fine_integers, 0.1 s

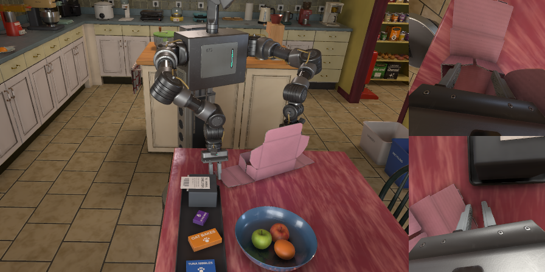R 531 -244 20, 33 -9 -94, -30 -95 -1, 23. L 565 132 74, 3 0 -100, 100 -7 3, 69. Base. Camera 1458 -844 832, -76 44 -48, 49 87 3
53104,-24386,1994,30188,-4714,5362,2259,56523,13171,7416,22897,21291,362,6948,0,0,0

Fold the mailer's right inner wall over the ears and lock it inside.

53331,-23798,3267,31312,-5258,5863,2351,56595,13274,6124,23047,21364,1,7010,0,1,3
